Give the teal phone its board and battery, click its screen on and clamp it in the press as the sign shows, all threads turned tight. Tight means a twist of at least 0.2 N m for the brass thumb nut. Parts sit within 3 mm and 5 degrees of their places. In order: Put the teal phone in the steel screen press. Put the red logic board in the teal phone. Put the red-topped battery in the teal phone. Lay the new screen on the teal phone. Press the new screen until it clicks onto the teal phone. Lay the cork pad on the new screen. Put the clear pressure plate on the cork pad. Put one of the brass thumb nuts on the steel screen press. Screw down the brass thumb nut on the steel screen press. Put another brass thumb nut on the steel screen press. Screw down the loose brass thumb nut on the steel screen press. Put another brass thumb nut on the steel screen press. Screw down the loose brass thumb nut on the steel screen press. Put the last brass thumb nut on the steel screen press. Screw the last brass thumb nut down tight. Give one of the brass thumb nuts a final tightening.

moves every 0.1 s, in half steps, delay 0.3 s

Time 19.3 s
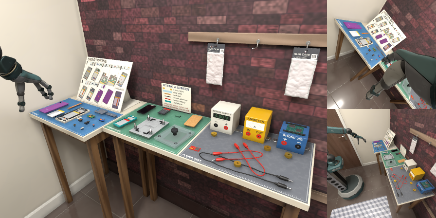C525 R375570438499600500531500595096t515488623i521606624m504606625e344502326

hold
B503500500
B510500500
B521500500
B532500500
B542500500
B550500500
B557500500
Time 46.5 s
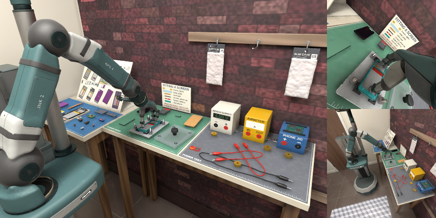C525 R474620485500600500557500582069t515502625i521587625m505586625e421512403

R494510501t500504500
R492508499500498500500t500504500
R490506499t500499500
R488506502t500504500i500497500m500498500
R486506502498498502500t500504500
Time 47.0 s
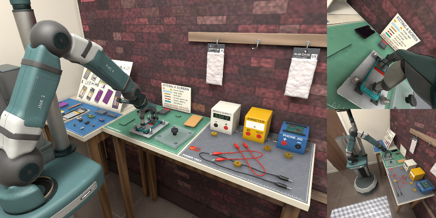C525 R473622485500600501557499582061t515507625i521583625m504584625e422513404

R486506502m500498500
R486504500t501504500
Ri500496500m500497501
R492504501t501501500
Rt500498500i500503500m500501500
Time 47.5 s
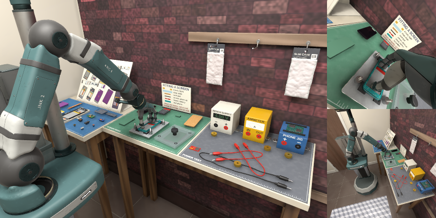C525 R471622485500600501556499583056t514511625i521580625m504583625e421513404

Ri500505500m500502500
Ri500506500m500502500
Rm500502500
hold
R500494500500500500500m501501500
R500476500504500497500m501500500
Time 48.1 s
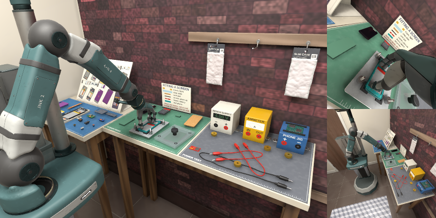C525 R470623485500600501556500583057t515511625i521584625m504583625e421512404

R500460498509500495500i501500500m500499500
R497456496517500490500i500498500
R497460496524500485500
R497464496528500480500
R497466494528500480500
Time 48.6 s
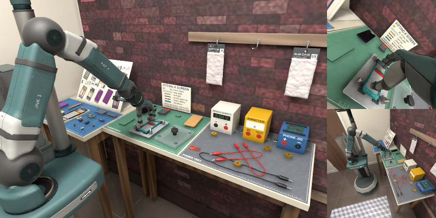C525 R470617485502600505556495583059t515510625i521585625m504584625e419511401

R495468495528500482500
R496472497524500485500
R498484498515500490500
hold
hold
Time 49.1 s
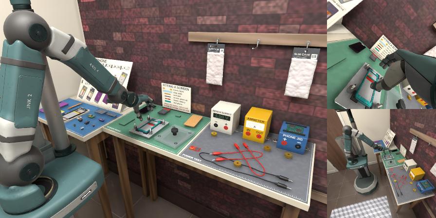C525 R470608485518594529553466578058t515510625i521583625m504584625e414507393

hold
B501500500
B508500500
B520500500
B534500500
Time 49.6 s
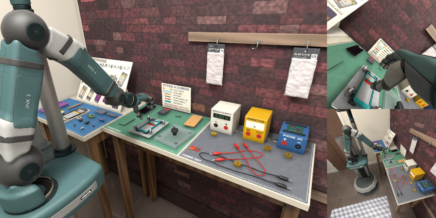C525 R470607485521592533551461576058t515510625i521583625m504584625e413506393

B545500500
B554500500
B561500500
B565500500
B567500500
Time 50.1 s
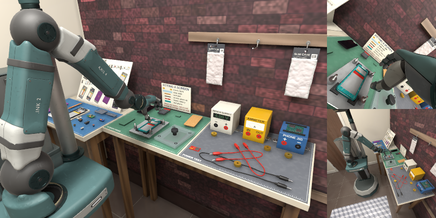C525 R485607475521592533551461576058t515510625i521583625m504584625e428506382

B566500500
B562500500
B555500500
B547500500
B536500500
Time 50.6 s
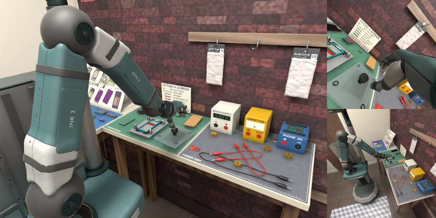C525 R510607457521592533551461577058t515510625i521583625m504584625e451506366

B523500500
B510500500
hold
hold
hold
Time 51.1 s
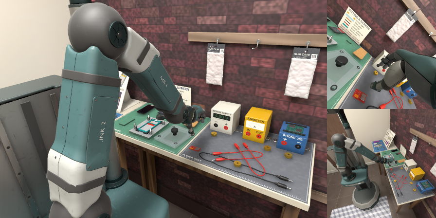C525 R526607446521592533551461576058t515510625i521583625m504584625e469506353

hold
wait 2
Rt500498500i499503501m500496499
Rt500492501i498508501m500482491
Rt500485500i496517499m501464471
Rt501482499i496517498m502467461
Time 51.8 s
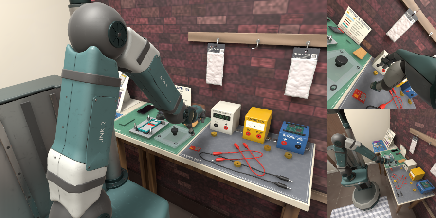C525 R526607446521592533551461576058t515510625i521583625m504584625e470506353

Ri497510498m502482463
Rt500492498i498503499m501494481
Ri499502499m500498493
Rm500500496
hold
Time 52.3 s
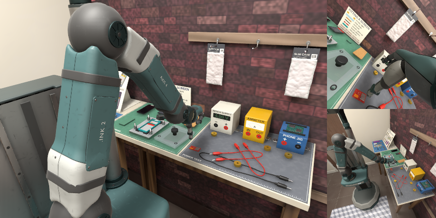C525 R526607446521592533551461576067t515491624i516603625m506544585e470506353

hold
Rm500500499
hold
Rt500504501i500496501
R503514494493500505500t500516501i500482498
R503530490483500510500t500516499i500483496
R502542488476500515500t500513496i500485489
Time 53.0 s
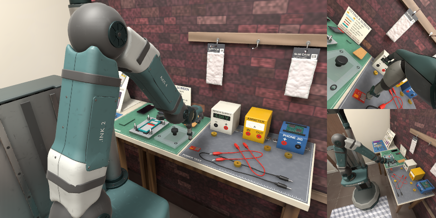C525 R526607446521592533551461576071t515488623i515605624m506544575e470506353

R500546488474500516500t500510490i501488485
R500548486474500518500t501511485i501489489
R500548486474500518500t501510487i501497494
R502544486476500515500t500504492i500498498
R502538488480498513500t500503497i500499500
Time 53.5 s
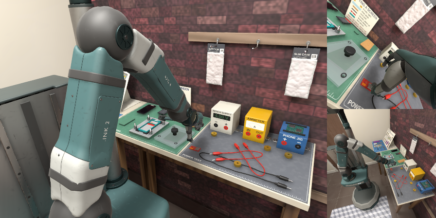C525 R524617443509599514555484582033t516512614i516577609m506544575e472508357

R503524492485498508500i500499500
R503510496495500505500t500504499i500498499m500500498
Rt500501500i500499500m500500499
Rt500502500i500497500m500500499
Rt500499500i500500501m500500501
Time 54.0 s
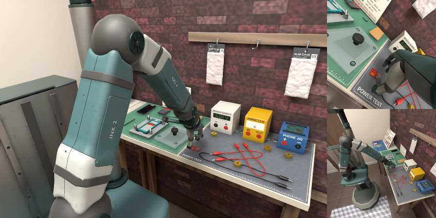C525 R523625440500600498555502584026t516518607i516575608m506544574e476511362

Rt500499500
R505500495t500499500
R507502495i500501500
R509502495500500500500
hold
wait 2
